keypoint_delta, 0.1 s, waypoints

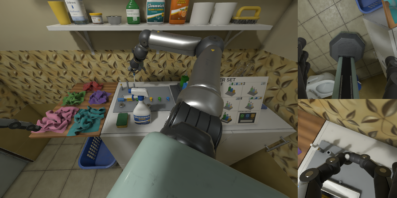R -114 352 712, -31 76 58, 87 -2 49, 2, tips 0 -10 144, 23 86 142, 0 9 145, -23 86 142. L -391 274 101, 0 100 0, 49 0 87, 126, tips 0 76 145, 23 -74 147, 0 -74 147, -23 -74 147. Base. Head -61 42. Camera 1406, 0 68 74, 100 0 0

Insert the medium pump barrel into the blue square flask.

R550480483542500521538500507t500515493i500495502m500477488r500494503 L500500500500500500500500500 B500500500 E503499
